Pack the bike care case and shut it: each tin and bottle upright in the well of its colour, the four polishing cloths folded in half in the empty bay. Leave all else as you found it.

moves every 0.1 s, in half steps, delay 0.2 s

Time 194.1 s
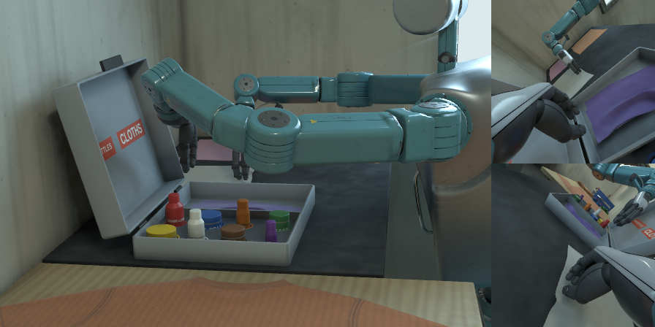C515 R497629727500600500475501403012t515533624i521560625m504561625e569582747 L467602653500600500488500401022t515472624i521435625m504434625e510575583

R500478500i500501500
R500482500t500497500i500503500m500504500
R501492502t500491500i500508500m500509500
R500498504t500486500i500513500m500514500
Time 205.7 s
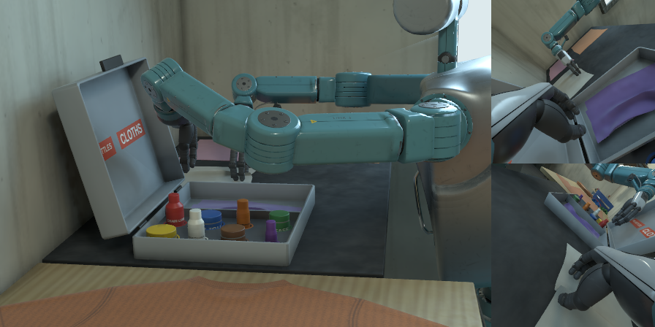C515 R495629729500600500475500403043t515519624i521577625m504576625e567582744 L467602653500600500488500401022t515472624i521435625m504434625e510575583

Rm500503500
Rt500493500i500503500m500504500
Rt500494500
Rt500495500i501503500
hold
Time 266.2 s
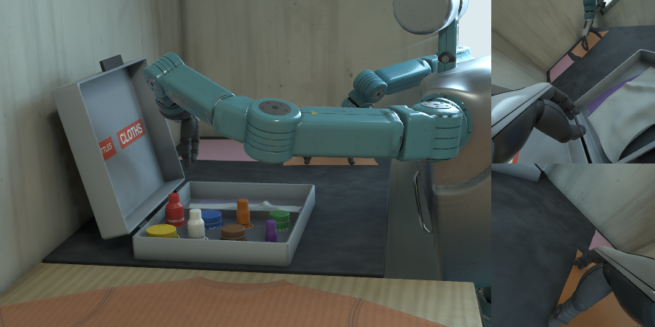C515 R553630753500600500402500520096t515488623i521605624m504607625e640573784 L468600655499600500487500401022t515472625i521434626m504435626e510571584

R499502498
Rm502498501
R500500500
R500494500499500498500
R501486502499498498500
R501484514500494500500m500499500
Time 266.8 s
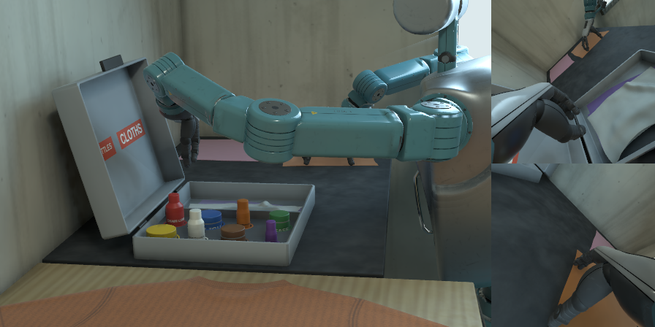C515 R552630752500600500402500520096t515488623i521605624m505607626e640573784 L468600655499600500487500401022t515472625i521434626m504435626e510571584

R505488528501490502500m499500499
R509498533
R509506533m499501500
R506512519m499501500
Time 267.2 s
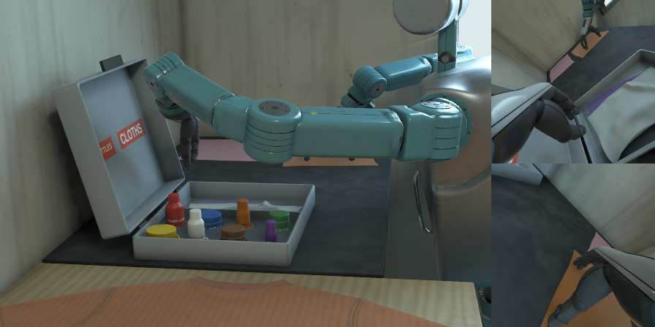C515 R553627756499600500401499515096t515488623i521605624m505605625e644573784 L468600655499600500487500401022t515472625i521434626m504435626e510571584

R503516507
R498512501
R498508501
hold
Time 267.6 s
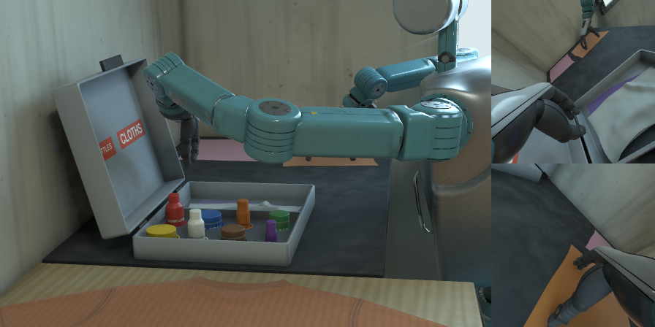C515 R554630760500600500401500515096t515488623i521605624m504606625e646575783 L468600655499600500487500401022t515472625i521434626m504435626e510571584

hold
R500504494
R499504487m500501500
R496504480
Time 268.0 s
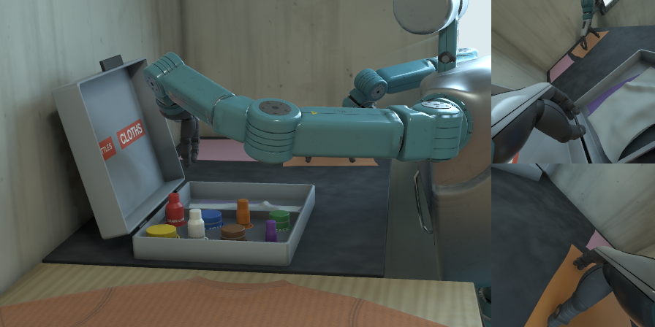C515 R554630759499600500401499515096t515488623i521605624m504606625e646575783 L468600655499600500487500401022t515472625i521434626m504435626e510571584

R495502476499500498500m502501500
R493502471499502498500
R491504467
R490502465497504499500
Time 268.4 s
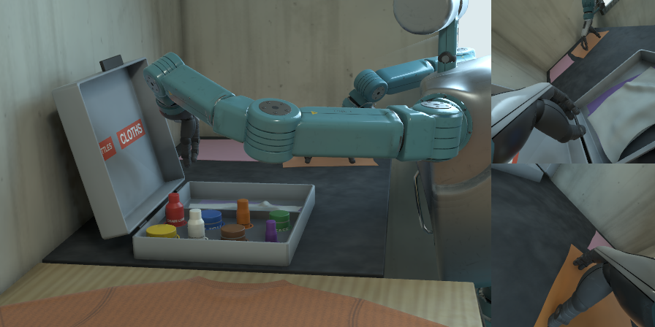C515 R553630756499600500401499516096t515488623i521605624m503607625e643574784 L468600655499600500487500401022t515472625i521434626m504435626e510571584

R489502461m502499501
R489502461500502500500m502499501e461488500
R491502461500502500500
R491502462499504498500
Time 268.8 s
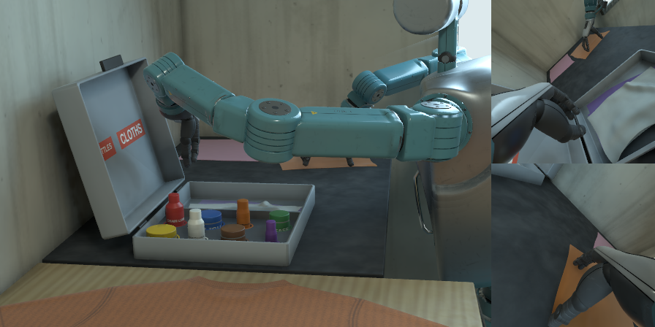C515 R551630748499600500402499519096t515488623i521605624m503607625e636573784 L468600655499600500487500401022t515472625i521434626m504435626e510571584

R490502463m502498500
R490504463499502498500
R490504465499502498500
R493502471499502498500m502498501
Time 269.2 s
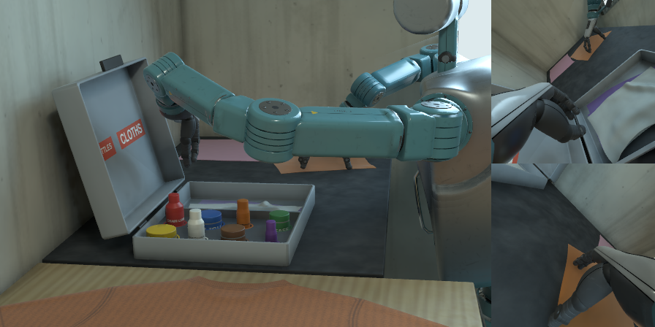C515 R549630741499600500402499522096t515488623i521605624m504607625e627571784 L468600655499600500487500401022t515472625i521434626m504435626e510571584

R494502474
R496502484
hold
hold
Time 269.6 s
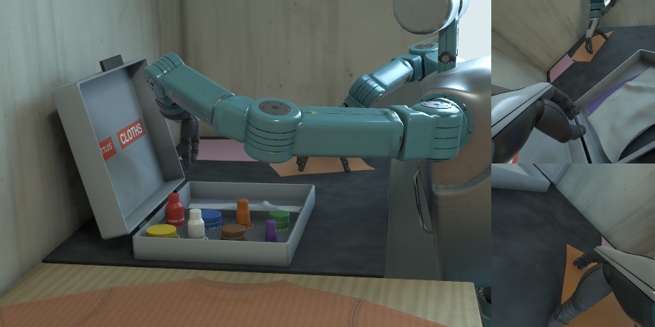C515 R547630735499600501403499524096t515488623i521605624m504607625e621571783 L468600655499600500487500401022t515472625i521434626m504435626e510571584

R499504492
R496504484
R493504477e474492495
R491504473e466490490
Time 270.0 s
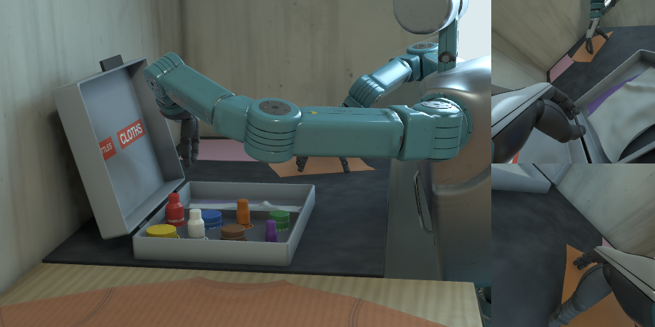C515 R547630734499600501403499524096t515488623i521605624m504606626e619570783 L468600655499600500487500401022t515472625i521434626m504435626e510571584

R489504468
R487504462m502499500
R486504458
R484502459
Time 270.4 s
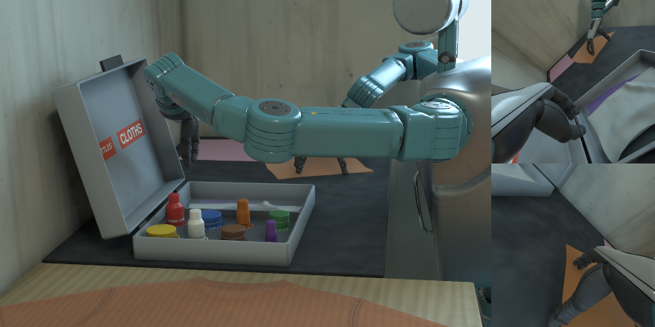C515 R545630728499600501403499524096t515488623i521605624m504606626e612569780 L468600655499600500487500401022t515472625i521434626m504435626e510571584

R484502459
R486502458
R486502460m501499500e457494478
R487502462e458494476
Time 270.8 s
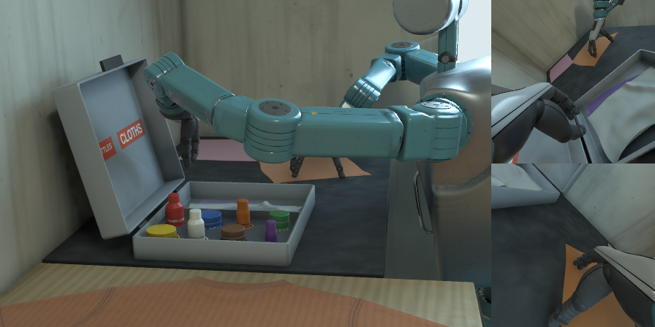C515 R542630720499600501403499524096t515488623i521605624m505606625e601569776 L468600655499600500487500401022t515472625i521434626m504435626e510571584

R488502466e463496478
R487502468e469498482
R490502474e474500483
R494502479m501500501e480500487
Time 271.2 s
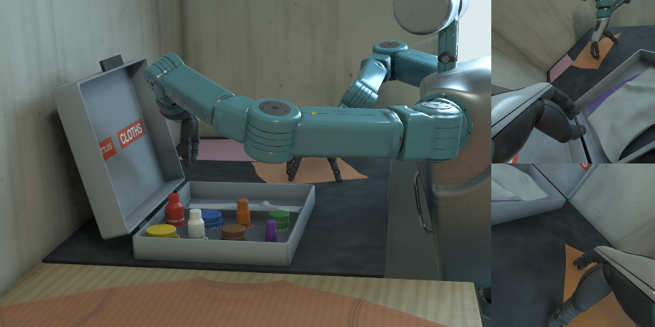C515 R539630712499600501403499523096t515488623i521605624m504605625e593567772 L468600655499600500487500401022t515472625i521434626m504435626e510571584

R495502487m501501501
R498502494
hold
hold
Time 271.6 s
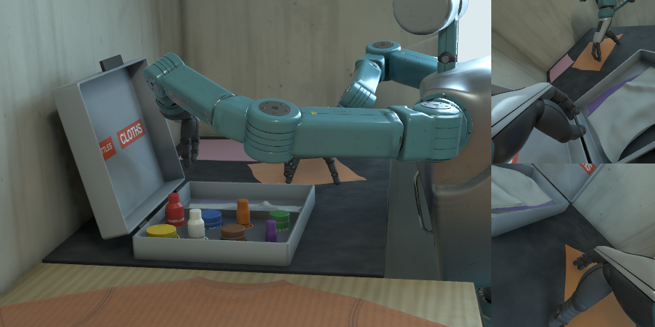C515 R538630709499600501403499524096t515488623i521605624m504606626e590567769 L468600655499600500487500401022t515472625i521434626m504435626e510571584

R501494502497496499500 L505500513500498500500t500502500i500498500m500498500
R501484504497494499500t500507502i500498501m501498500 L513502527t500508500i500493500m500492500
R505474513499490498500t500507501i500496501m500495499 L522502543499496498500t500513500i500487500m500487500
R509470518499486498500i500496501 L527502552499494498500t500517500i500484500m500483500
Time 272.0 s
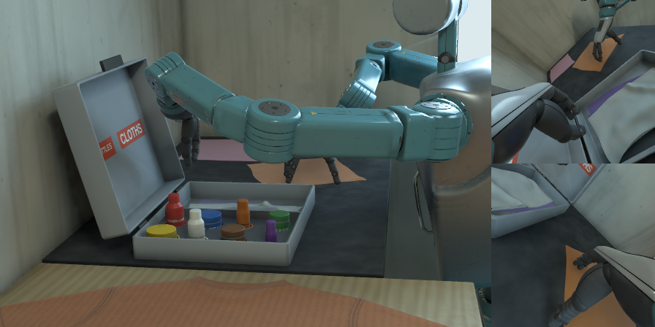C515 R538628709499600500402500521096t515489623i521605624m505606626e592567770 L469600658499600500488500401027t515474625i521432626m504432626e510571584

R510478520500476500500i500495500m499496500 L527502552500494500500t500518500i500482500m500482500
R510488515500468500500t500503500i500497500m499499500 L523504547500494500500t500518500i500482500m500482500
R510492515500464500500t500509502i500494501m500497501 L522506543500494500500t500516500i500485500m500485500e497494519
R509494518498462501500t500500501i500499500m500498500 L522508545500494500500i500491499e499492518
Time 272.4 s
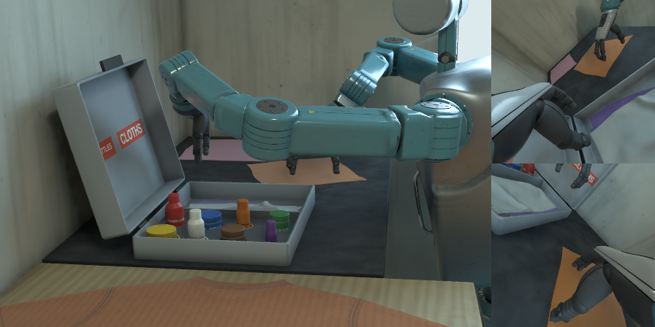C515 R540624713500600500400500505089t515495624i521599625m504601625e601565775 L475601668500600500492500400069t515495625i521411626m504411626e509571589

R511496522498462501500t500498500m500498500 L522506545500494500500
R513498521500462500500e551500519 L522506543500494500500
R513498521500462500500t500498499i500501500 L522508543500494500500
R513498521500462500500i500501500 L522508543502494499500
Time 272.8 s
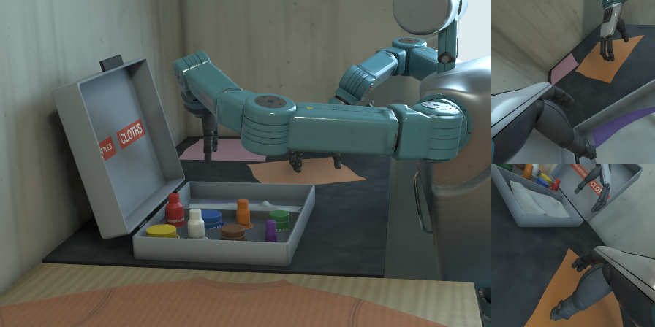C515 R543623717500600499403500477087t515496625i521597625m504598625e612566780 L479602678500600499496499400089t515505625i521402625m504402626e509570593

R513496523500462500500 L522508545502494499500
R513496523500462500500 L522506545500494500500
R513498521500462500500 L520506544500494500500
R513498521500462500500 L520506544500494500500
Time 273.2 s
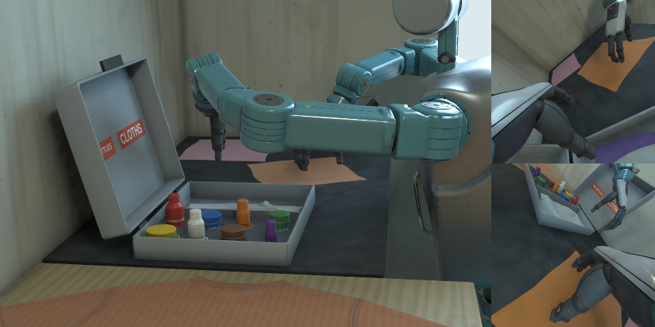C515 R545622721500600499413500451088t515495624i521598625m504598625e620567782 L484604687501600500501500400089t515505625i521402625m504402626e508570599

R513498521500462500500 L522508543500494500500e503492529
R513498523502462499500 L522506545501494502500
R513498521503462501500 L522506545501494502500
R513498521500462500500 L522506543500494500500
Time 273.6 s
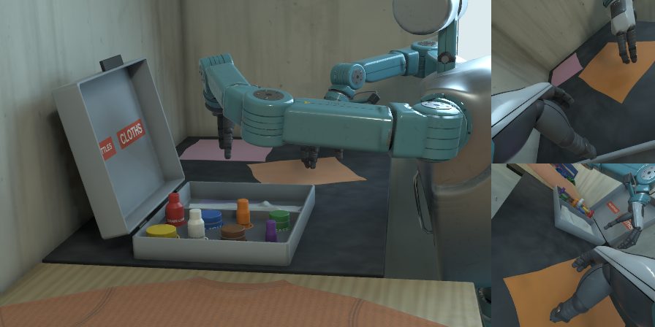C515 R548621726500600499430500428088t515495624i521598625m504598625e624569783 L489605697500600500506500400089t515505625i521402625m504402626e509569606

R513498521500462500500 L520506544500494500500
R513498521500462500500 L522506545500494500500
R513500521500462500500e498500501 L522508543500494500500
R513500521500462500500 L522510543500494500500
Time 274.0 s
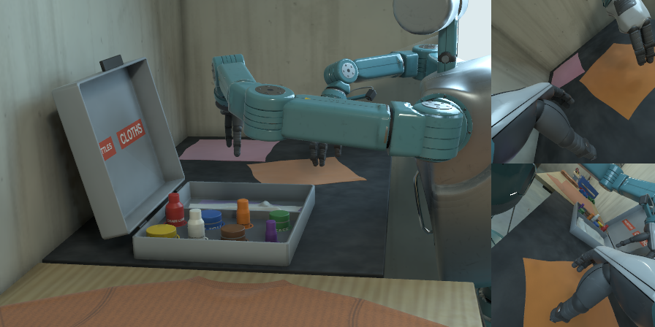C515 R551621730500600499453499412088t515495624i521598625m504598625e624572783 L493606707500600499510499401089t515505625i521402625m504402626e510568614

R514502520500462500500 L522514545502494499500
R514504520500462500500 L525522546502494499500e510498537
R513506523501462502500 L527534547500494500500
R516508524503464501500 L529540546501494502500
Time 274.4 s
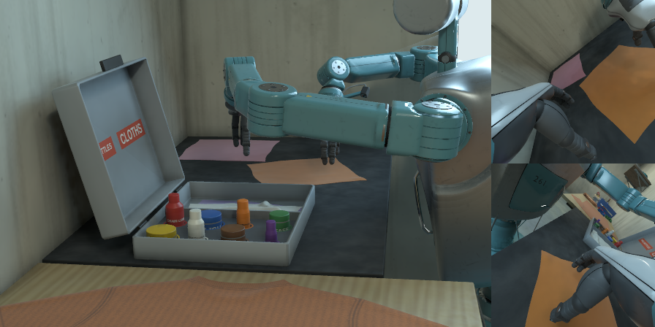C515 R554621735500600499479499402088t515495624i521598625m504598625e622573783 L498610716501600500515500401089t515505625i521402625m504402626e512568622

R516512524502464499500 L531546546501496502500
R515510522500464500500 L530546544500496500500
R512510519500470500500 L525540540500496500500
R510508515500476500500 L519532531500496500500
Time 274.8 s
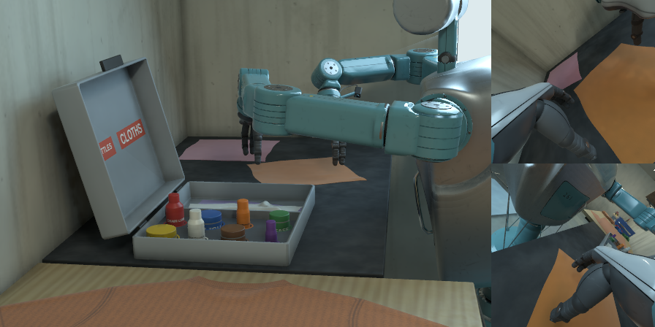C515 R557623740500600499507499400088t515495624i521598625m504598625e620574783 L504619726500600499518499402089t515505625i521402625m504402626e515572631

R506506510502484499500 L513522521
R505504507502490499500 L510514513
L505506507
R501500502500498500500
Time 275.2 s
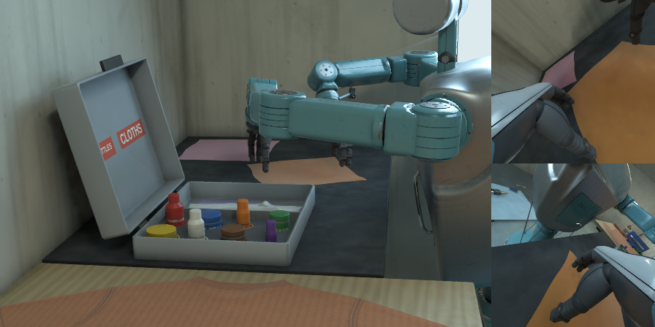C515 R559624742500600499520499402088t515495624i521598625m504598625e618575783 L508624731500600499520499402089t515505625i521402625m504402626e517574636

R500500500
hold
R500502500 L500502500
R503510501e500496500 L503510501503498501500
R507520501 L503518503
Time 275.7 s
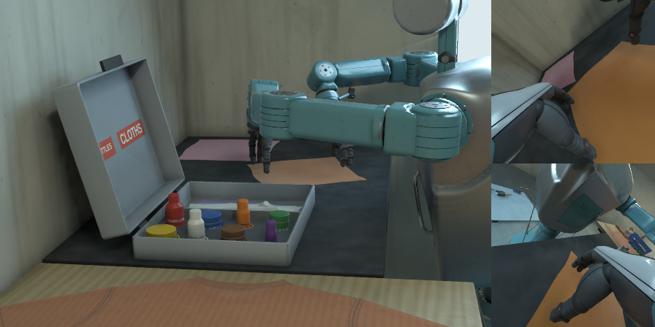C515 R559625743500600499521499402088t515495624i521598625m504598625e618575783 L508625732500600499520499402089t515505625i521402625m504402626e518575636

R504520500 L503520503
R503518501 L501520502
R500514500 L500514500
R500510500 L500510500
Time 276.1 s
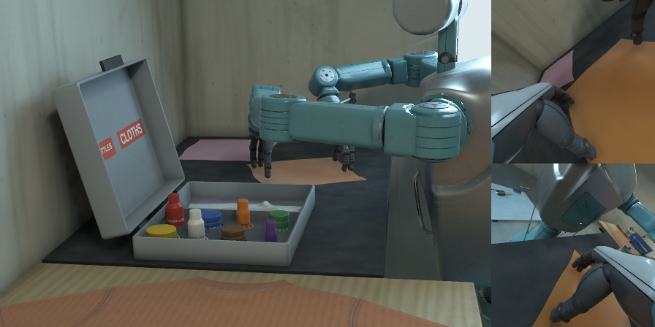C515 R560629743500600499521499402088t515495624i521598625m504598625e619576783 L508629732500600500521501402089t515505625i521402625m504402626e517577636

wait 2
R498502501t500502500i500498500m500498500 Lt500499500i500502501m500502500
Rt500507501i500496501 Lt500498501i500504501m500501500
Rt500514502i500492501m500495500 Lt500491501i500508501m500503500
Rt500517501i500490501m500493500 Lt501485502i500510501m500505500
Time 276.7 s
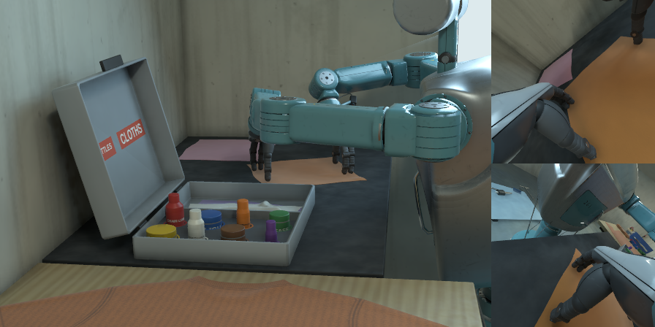C515 R560630743500600499521499402087t515496624i521597626m504598625e619576783 L508630732500600501521501402088t515505625i521402626m504402626e517577636

Rt500513501i500493500m500495500 Lt501484502i500509501
Rt500507500i500498500 Lt501487501i500507500m500505500
Rm500498500 Lt500492500i500503500
Rt500502499m500499500 Lt500496499i500500499m500501500
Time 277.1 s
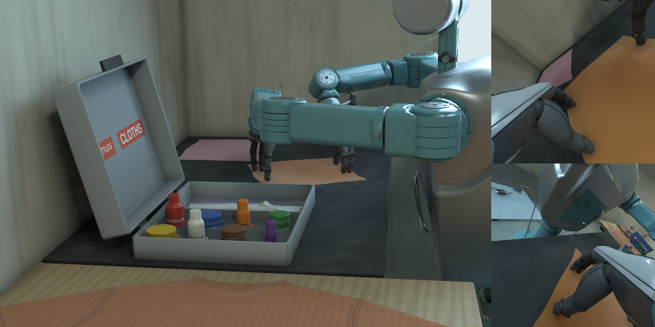C515 R560629743500600500521500402070t515505625i521588626m504592625e619576783 L508629732500600500521500402072t515496626i521413627m504406625e517577636

Rt500501499i500502499 Lt500498499m500501500
Rt500499500i500503499m500501500 Lt500500499
Rt500495500i500505499m500502500 Lm500502500
Rt500494500i500505500m500504500
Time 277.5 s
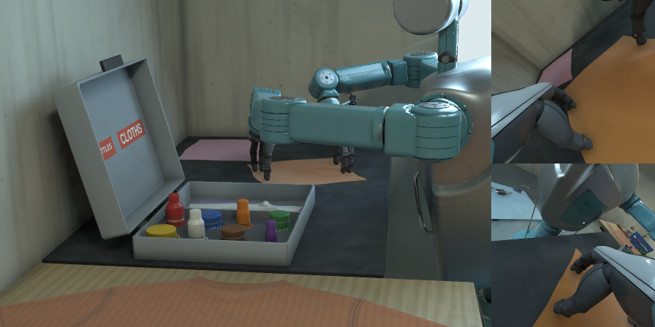C515 R560630743500600500521500402070t515505624i521589626m504591625e619576783 L508629732500600500521500402068t515494625i521414626m504408625e517577636

Rt500493500 Lt500500499
Rt500493499 Lt500501500
Rt500496499i500499500m500499500
Rt500503500i500498500m500498500 Lt500501500i500498500m500501500
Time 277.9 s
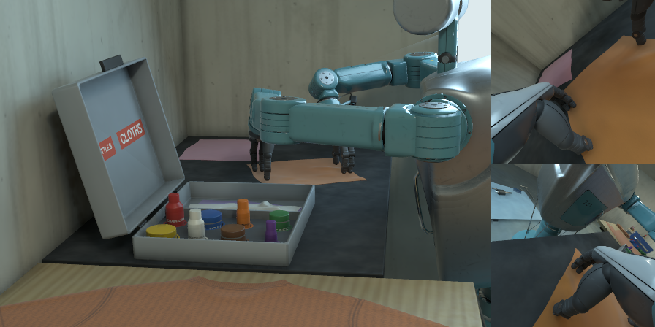C515 R560630743500600500521500402078t515501625i521595626m504594625e619576783 L508630732500600501521501402069t515495625i521414626m504409625e517577636

Rt501513501i500493501m500495500 Lt500503500i500495500m500499500
Rt501519501i500489501m500493500 Lt500504500i500494500m500498500
Rt501515500i500492500
Rt500508500i500497500 Lt500504499m500498500
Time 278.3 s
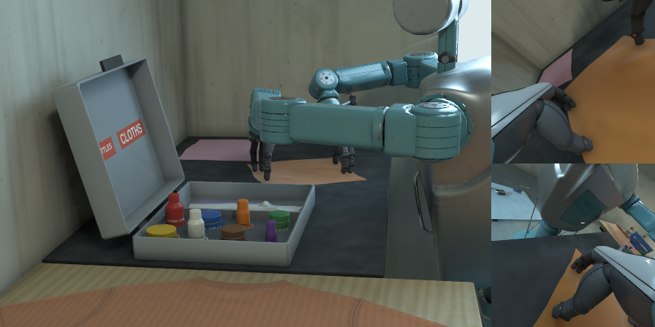C515 R560630743500600499521499402074t515502625i521591626m504591625e619576783 L508630732500600501521501402072t515496625i521411626m504409625e517577636

Lt500501499i500501499m501500500
Rt500500499i500502500m500501500 Lt501497500i500502500m500502500
Rt500496499i500504499m500503500 Lt501488501i500507500m500505500
Rt500493499i500506499m500504500 Lt501486501i500508501m500507500
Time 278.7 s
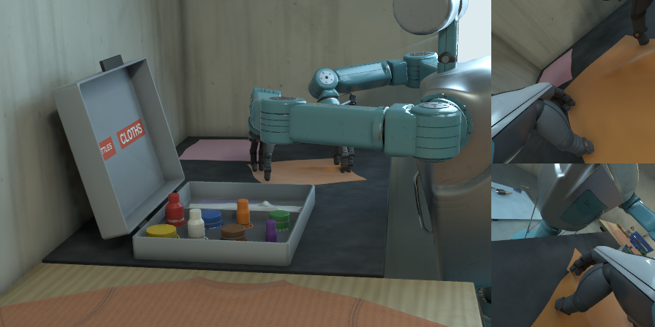C515 R560629743500600500521500402061t515510625i521585626m504587625e619576783 L508630732500600501521501402075t515499624i521409625m504408625e517577636

Rt500492500 Lt500491500i500505500m500505500
Rt500492500i500504499 Lt500495500i500501500m500503500
Rt500494500i500501500 Lm500502500
Rt500495500m500502501 Lm500503500
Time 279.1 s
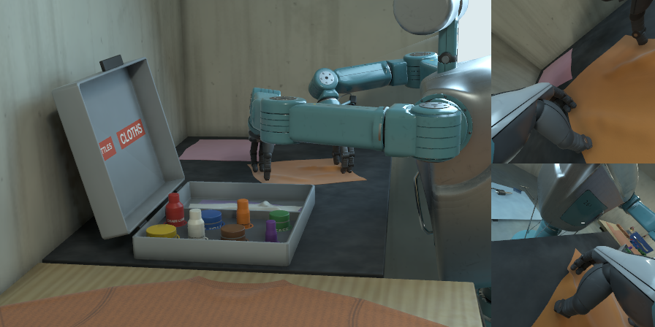C515 R560630743500600499521499402070t515505624i521591625m504590625e619576783 L508629732500600500521500402062t515491625i521416626m504414625e517577636

Rt500498500i500498500m500500501 Lt500498500m500502500
Rt500501500i500498500 Lt500500499i500499500m500499500
Rt500509501i500495501m500497500 Lt500502499i500497499m500496500
Rt500517501i500491501m500495500 Lt500504500i500495500m500495501
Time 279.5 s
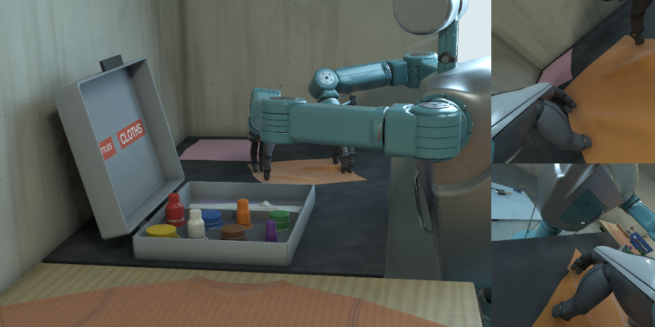C515 R560630743500600499521499402075t515500624i521590625m504590625e619576783 L508629732500600500521500402061t515492625i521415626m504416625e517577636

Rt500518500i500490500m500494499 Lt500504500i500495500m500495500
Rt500514500i500494500 Lm500494500
Ri500497499m500496500 Lm500494500
Rt501506499i500498499m500496500
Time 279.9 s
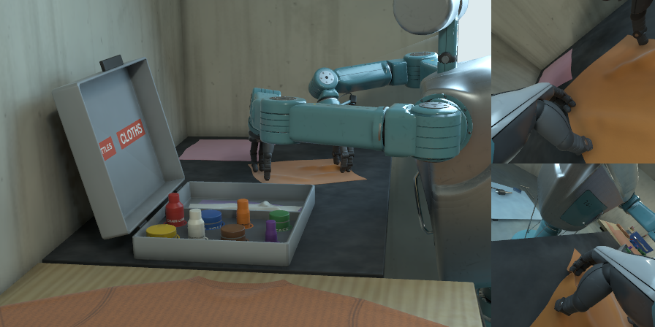C515 R560629743500600500521500402056t515512625i521580626m504584625e619576783 L508630732500600501521501402069t515495624i521411626m504413625e517577636

Rt501505499 Lt500499500i500502500m500500501
Rt500501499i500502500m500500501 Lt500495500m500502500
Rt500495500i500506501m500504501 Lt501489500i500505500m500504500
Rt500492500i500508500m500506500 Lt501485500i500508500m500506500
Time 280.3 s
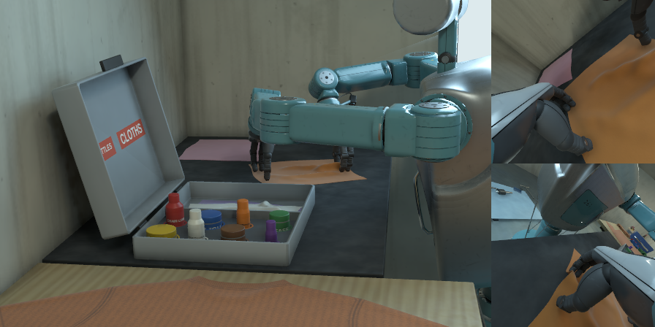C515 R560630743500600500521500402051t515514624i521579625m504581625e619576783 L508630732500600501521501402068t515494624i521412626m504411625e517577636

Rt500492500i500507500m500507500 Lt501489500i500506500
Rt500492500i500505500m500507500 Lt500493500m500505500
Ri500502500 Li500502500m500504500
Rt500494500 Lt500498500m500504500
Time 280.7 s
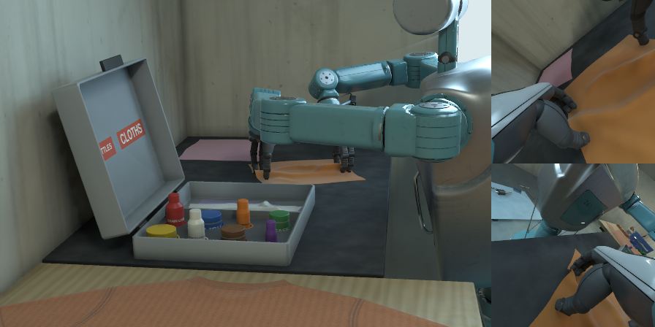C515 R560630743500600500521500402064t515508624i521588625m504587625e619576783 L508629732500600500521500402053t515485625i521418626m504416625e517577636

Rt500499500i500498500m500499500
Rt500506500i500497500 Lt500500499i500499500m500501500
Rt501514499i500493500m500496500 Lt500504500i500497500m500497500
Rt501521499i500489500m500494500 Lt500507500i500495500m500495500
Rt501518499m500493500 Li500494500m500494500
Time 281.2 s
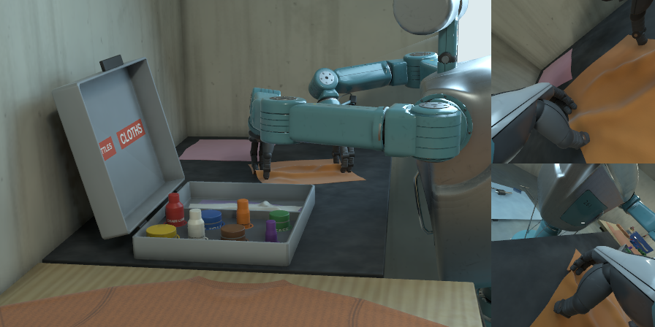C515 R560630743500600500521500402063t515509624i521585625m504588625e619576783 L508630732500600500521500402052t515486624i521419626m504419625e517577636

Rt500510499m500494500 Lt500506500i500495500m500495500
Ri500495500m500494500 Lt500506500i500498500
Rm500495500 Lt500506500m500497501
Rt500499501 Lt500502500i500502500m500501501
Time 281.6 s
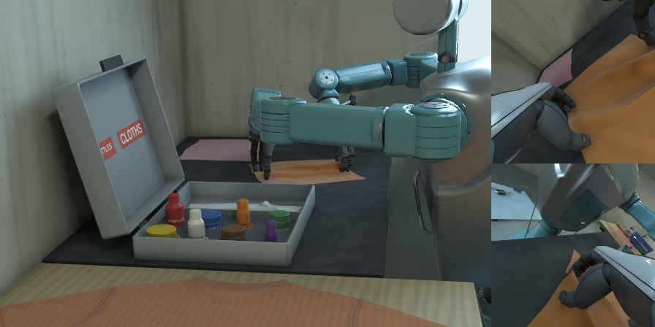C515 R560630743500600499521499402040t516524623i521577625m504580625e619576783 L508630732500600501521501402062t515491624i521413626m504414625e517577636

Rt500496501i500500499m500501500 Lt500495500m500501500
Rt500490501i500504500m500505500 Lt501487500i500505500m500503500
Rt500486501i500508500m500507500 Lt501482498i500508499m500505499
Rt500485500 Lt501484498i500508499m500506499
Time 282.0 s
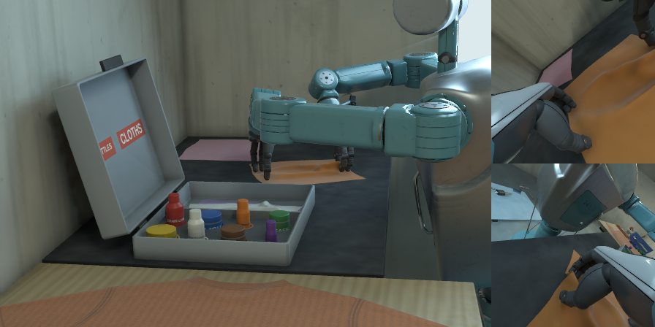C515 R560630742500600499521499402040t515523624i521577625m504579625e619576783 L508629732500600501521501402060t515490625i521416626m504414625e517577636

Rt500486500 Li500506500m500506500
Rt499487500 Lt500497500i500504500m500506500
Lt499501501i500503500
Rt500493500m500501500
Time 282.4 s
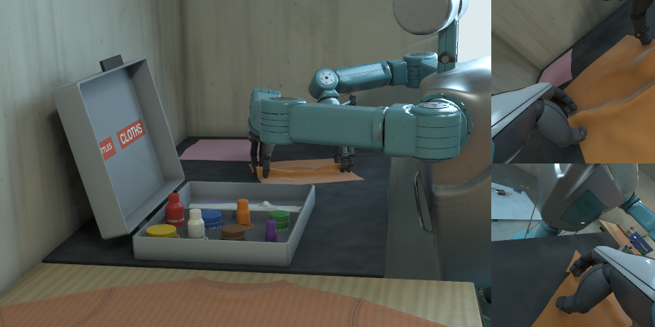C515 R560630743500600499521499402059t515509624i521584625m504584625e619576783 L508630732500600501521501402038t516475623i521423625m504421625e517577636

Lm500502500
Rt500497500 Lm500502500
Rt500504500i500498500m500499500 Lt500502500
Rt500512500i500494500m500497500
Rt501519499i500489499m500495499
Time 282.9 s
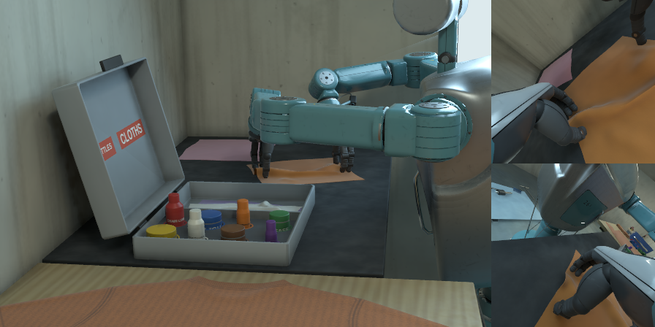C515 R560630743500600499521499402064t515505624i521584625m504584625e619576783 L508630732500600501521501402036t516475624i521425625m504425625e517577636

Rt501521499i500488499m500494500 Lt499503501
Ri500491499m500494500
Ri500494500m500493500
Rt500505499m500494500
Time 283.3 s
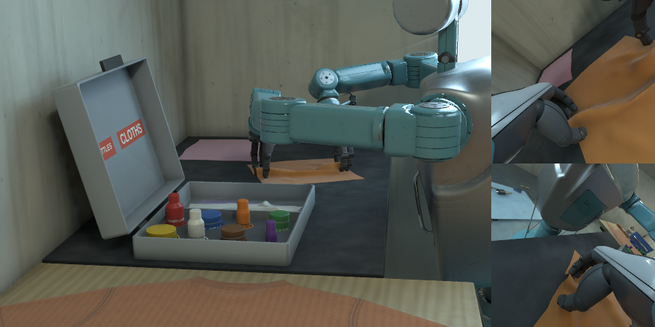C515 R560630743500600500521500402039t515521624i521572624m504578625e619576783 L508630732500600501521501402036t516476624i521425625m504425625e517577636

Rm500495500
Rt500501500m500496500
hold
hold
Rt500498501i500502501m500501501
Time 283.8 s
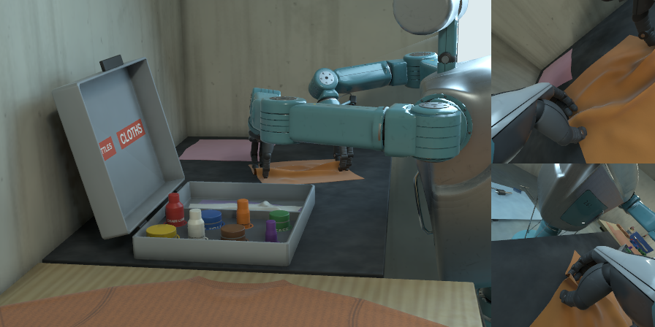C515 R560630743500600499521499402029t515525624i521568625m504570625e619576783 L508630732500600500521500402036t516476624i521425625m504425625e517577636

Rt500492501i500508501m500507501
Rt500487501i500514501m500512501
Rt500486500i500514500m500513500
Rt500486500i500513500m500511500
Rt500489500i500509500m500508500
Rt500491500i500502500
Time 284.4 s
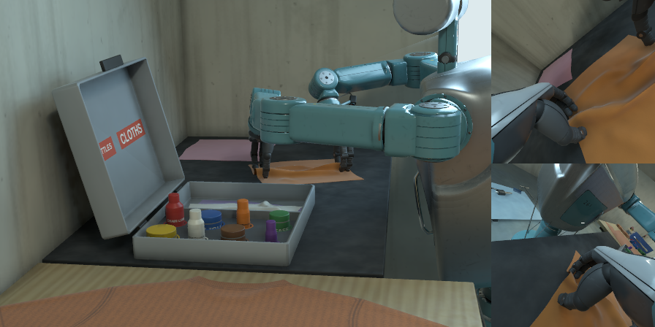C515 R560629743500600499521499402051t515515624i521581626m504581625e619576783 L508630732500600500521500402036t516476624i521425625m504425625e517577636

Rt500496500m500502500
Rt500502500i500496500m500497500
Rt500508500i500498500m500499500
Rt501515499i500494500m500496500
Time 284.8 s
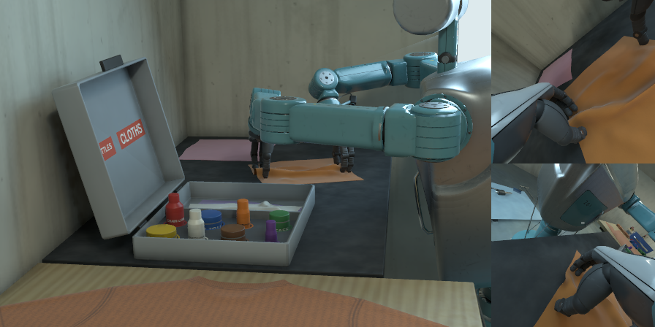C515 R560630743500600499521499402061t515508624i521584626m504585625e619576783 L508630732500600500521500402036t516476624i521425625m504425625e518577636

Rt501523497i500490499m500493499
Rt501522497i500489499m500492499
Rt501516498i500490499m500492499
Rt499489502i500501500m500498501
Rt499483503i500505501m500502501
